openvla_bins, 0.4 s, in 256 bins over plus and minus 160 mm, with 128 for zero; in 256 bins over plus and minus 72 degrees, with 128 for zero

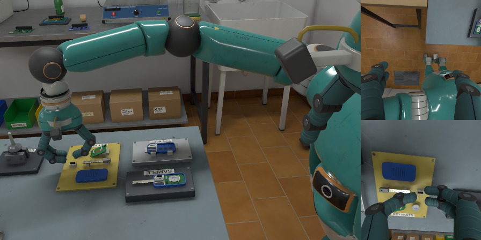R -261 92 751, 0 85 52, -97 13 -21, 13, tips 0 -16 129, 12 14 131, -12 14 131. L 150 52 287, 2 85 53, -9 -52 85, 126, tips 0 75 145, 12 -74 147, -12 -74 147. Base. Camera 507, -2 -85 -53

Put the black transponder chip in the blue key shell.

128 129 129 128 129 128 26 128 128 128 128 128 128 128 128 128 128 128 128 128 128 128 255 128 128 128 128 128 128 128 128 128 128 128 128
